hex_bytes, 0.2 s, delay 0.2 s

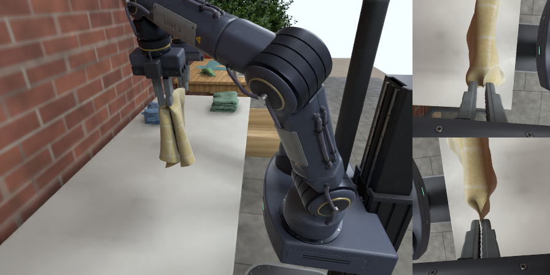R -73 227 775, -3 98 -20, -98 1 21, 2. L -104 211 614, 4 98 21, 98 1 -21, 11. Base. Camera 1457, -1 46 89, 100 3 0

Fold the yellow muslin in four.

804800801800800800F836B380E865804946802735800800800
